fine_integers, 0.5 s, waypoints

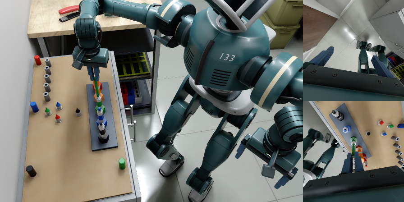R 380 -290 233, 0 0 -100, 64 -77 0, 8. L 298 320 276, 0 0 -100, 0 -100 0, 110. Base. Camera 751 322 939, -48 -43 -77, -70 71 4
37981,-28983,23339,-29559,-10633,81,761,29806,31968,27649,31410,0,-4,11000,0,0,0

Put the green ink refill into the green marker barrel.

37895,-29005,14739,-29561,-10631,75,0,29804,31968,27650,31412,-5,-6,11000,-10,-16,0
